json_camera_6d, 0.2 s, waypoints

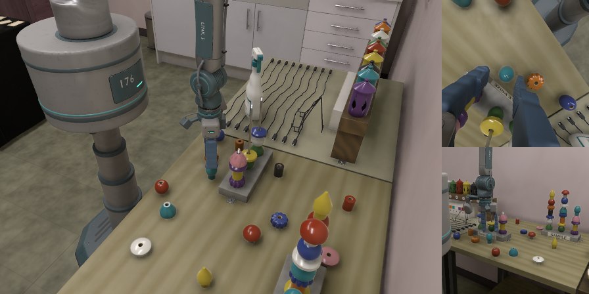R -32 20 1019, 0 78 62, -9 -62 78, 49. Base. Camera 731, 0 -78 -62
{"arm": {"position": [-0.032, 0.020, 1.019], "rotation": [-0.996, 0.051, -0.069, -0.086, -0.621, 0.779], "gripper": 0.049}, "base": [0.000, 0.000, 0.000]}

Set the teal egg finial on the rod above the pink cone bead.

{"arm": {"position": [-0.030, 0.037, 1.032], "rotation": [-0.996, 0.051, -0.069, -0.086, -0.621, 0.779], "gripper": 0.049}, "base": [0.000, 0.000, 0.000]}
